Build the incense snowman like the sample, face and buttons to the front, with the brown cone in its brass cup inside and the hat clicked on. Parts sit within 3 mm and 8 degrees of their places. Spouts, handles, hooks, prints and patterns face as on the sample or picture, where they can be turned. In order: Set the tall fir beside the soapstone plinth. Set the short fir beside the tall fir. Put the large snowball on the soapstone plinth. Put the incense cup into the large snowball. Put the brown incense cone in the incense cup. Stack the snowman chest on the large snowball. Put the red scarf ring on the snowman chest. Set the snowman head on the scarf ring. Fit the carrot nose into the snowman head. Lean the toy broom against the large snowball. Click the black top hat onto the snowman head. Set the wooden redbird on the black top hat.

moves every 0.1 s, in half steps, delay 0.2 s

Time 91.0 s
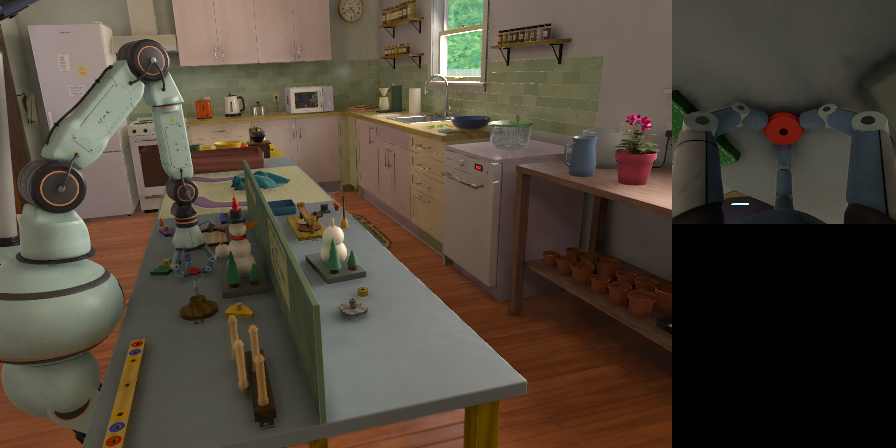C517 R392640592500600500548500412038t500472632i523514632m477514632e381491582

R500440500
R501422498
R505414498
R511414501
R518416500
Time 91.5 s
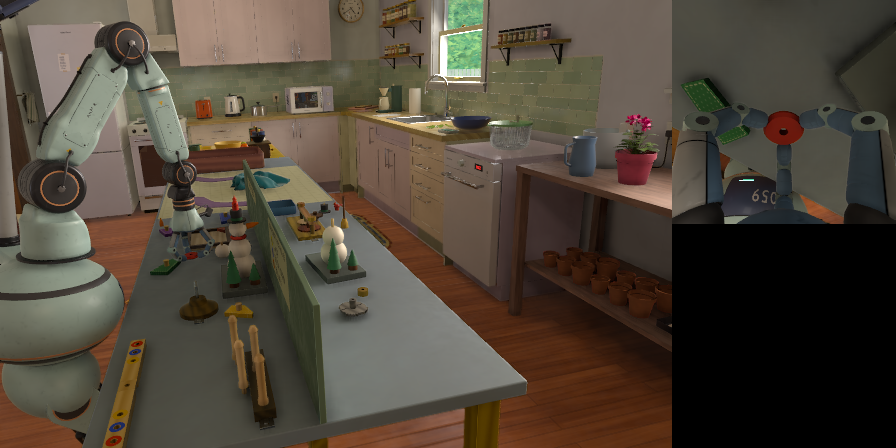C517 R392625592500600501548500412039t500472633i523514632m477514632e373481574

R527418499
R538418500
R549420499500498500500
R568420497
R585422498
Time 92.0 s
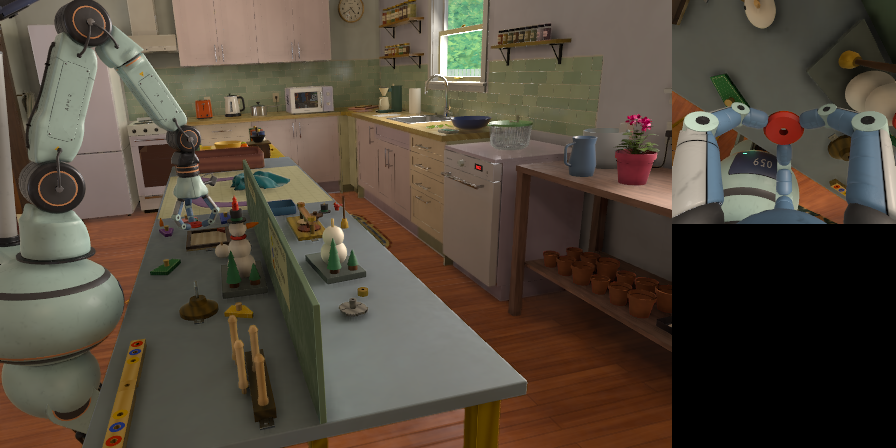C517 R400601592500600501548501412038t500472633i523514632m477514632e359470559

R598430498498498499500
R605442497
R613454495498498499500
R617466495
R622478495500498500500
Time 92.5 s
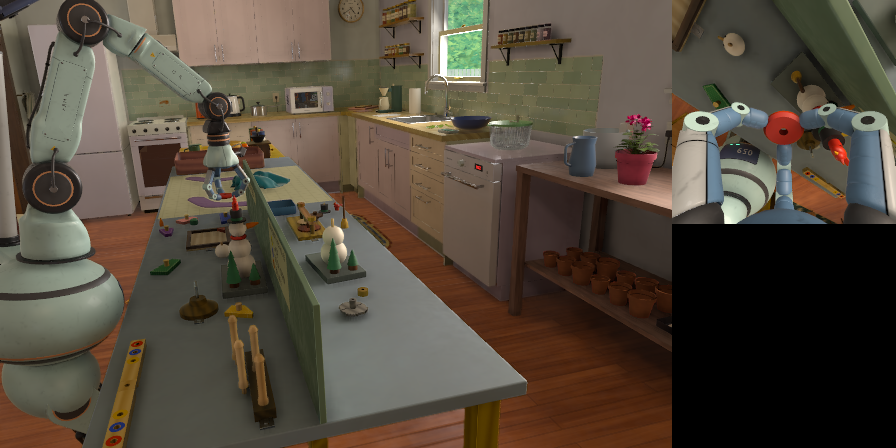C517 R425582591500600501550500413038t500472633i523514632m477514632e360470555

R622488495
R622502495499498497500
R622516495499498497500
R619528496501498498500
R616538497501498498500
